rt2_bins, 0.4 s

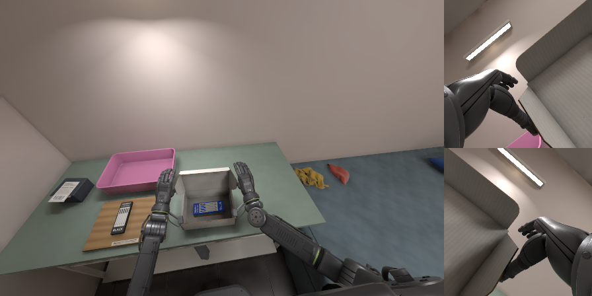R 534 -143 207, 89 12 -43, 43 5 90, 81, tips 14 -11 103, 17 89 104, 3 89 105, -11 90 103, -24 88 86. L 541 139 207, 89 -17 -43, -42 8 -90, 81, tips 13 12 102, 18 -89 104, 3 -90 105, -10 -90 102, -24 -88 86. Base. Head -9 43. Camera 134 -14 757, 72 -11 -68, -15 -99 0

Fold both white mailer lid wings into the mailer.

0 124 150 128 125 147 172 2 127 128 128 128 128 128 128 128 128 128 128 128 128 128 128 123 108 129 133 146 84 0 128 128 128 128 128 128 128 128 128 128 128 128 128 128 128 128 128 128 128 128
